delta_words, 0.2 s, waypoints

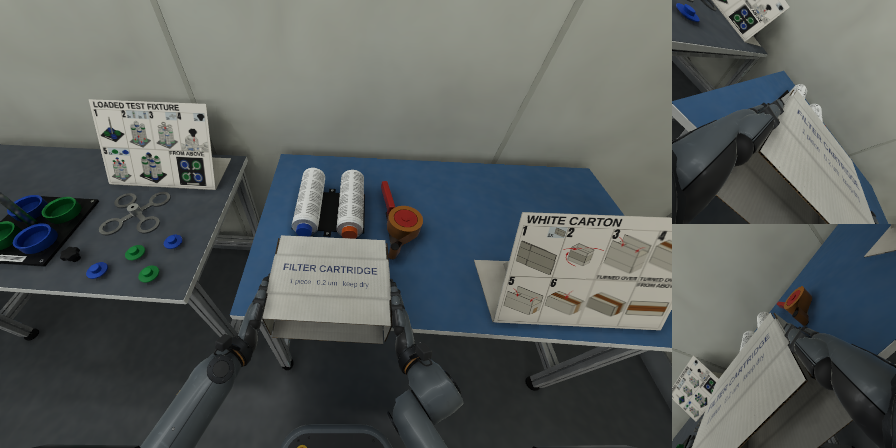R 71 649 279, -87 15 47, 49 29 82, 29, tips 57 103 74, 33 144 95, 6 154 100, -22 145 96. L -105 647 287, 91 15 39, 42 -28 -86, 29, tips 57 -103 73, 33 -144 95, 6 -154 100, -22 -145 96. Base. Head 0 50. Camera 1522, 0 77 64, 100 0 0

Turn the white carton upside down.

R left 5 up 1 away 1 ccw 1 close 1t500500500i500498502m500499501r500499501 L right 7 cw 1 close 1t500500500i500502502m500501502r500501501 B500500500
